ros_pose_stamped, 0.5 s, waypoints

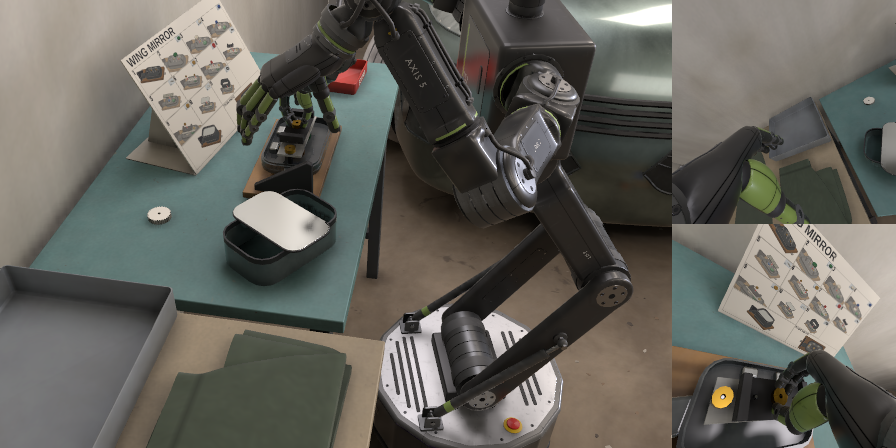R 438 -221 915, -2 0 -100, 76 -65 -1, 17, tips 15 30 124, 23 62 126, 6 61 125, -10 43 56, -22 42 51. L 459 383 1272, 0 0 -100, -100 0 0, 96, tips 15 12 123, 21 -106 124, 4 -106 125, -13 -107 122, -28 -104 102. Base. Camera 467 1227 1791, -7 -77 -63, -100 8 1
right_pose: {position: {x: 0.4383, y: -0.2212, z: 0.9149}, orientation: {x: -0.909, y: -0.418, z: 0.007, w: 0.003}}
right_gripper: {position: 0.0168}
right_thumb: {thumb_x: 0.0146, thumb_y: 0.0301, thumb_z: 0.1240}
right_index: {index_x: 0.0233, index_y: 0.0624, index_z: 0.1258}
right_middle: {middle_x: 0.0056, middle_y: 0.0615, middle_z: 0.1248}
right_ring: {ring_x: -0.0098, ring_y: 0.0426, ring_z: 0.0557}
right_little: {little_x: -0.0219, little_y: 0.0419, little_z: 0.0506}
left_pose: {position: {x: 0.4588, y: 0.3830, z: 1.2724}, orientation: {x: 0.707, y: -0.707, z: 0.000, w: 0.002}}
left_gripper: {position: 0.0960}
left_thumb: {thumb_x: 0.0151, thumb_y: 0.0120, thumb_z: 0.1231}
left_index: {index_x: 0.0211, index_y: -0.1057, index_z: 0.1242}
left_middle: {middle_x: 0.0040, middle_y: -0.1062, middle_z: 0.1253}
left_ring: {ring_x: -0.0125, ring_y: -0.1069, ring_z: 0.1215}
left_little: {little_x: -0.0281, little_y: -0.1044, little_z: 0.1022}
base: {forward: 0.0000, left: 0.0000, turn_left: 0.000}

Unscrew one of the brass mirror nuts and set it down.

right_pose: {position: {x: 0.4381, y: -0.2221, z: 0.9140}, orientation: {x: -0.609, y: -0.793, z: 0.004, w: 0.004}}
right_gripper: {position: 0.0189}
right_thumb: {thumb_x: 0.0148, thumb_y: 0.0277, thumb_z: 0.1242}
right_index: {index_x: 0.0236, index_y: 0.0650, index_z: 0.1258}
right_middle: {middle_x: 0.0056, middle_y: 0.0640, middle_z: 0.1249}
right_ring: {ring_x: -0.0107, ring_y: 0.0423, ring_z: 0.0559}
right_little: {little_x: -0.0215, little_y: 0.0419, little_z: 0.0506}
left_pose: {position: {x: 0.4589, y: 0.3819, z: 1.2727}, orientation: {x: 0.707, y: -0.707, z: 0.000, w: 0.001}}
base: {forward: 0.0000, left: 0.0000, turn_left: 0.001}
